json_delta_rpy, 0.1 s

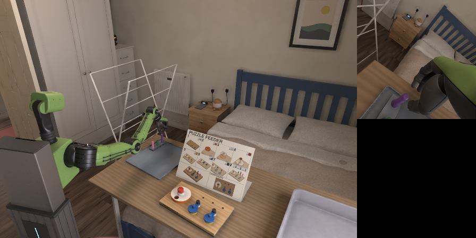R 728 -345 121, -2 -4 -100, 94 -35 0, 26, tips 15 26 124, 23 68 125, 6 67 126, -10 40 67. Base. Camera -796 -867 995, 87 23 -44, 24 -97 -2

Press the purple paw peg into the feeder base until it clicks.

{"arm": {"position": {"x": 0.5, "y": 1.5, "z": -10.7}, "rotation": {"roll": 0.2, "pitch": -0.1, "yaw": -0.2}}}
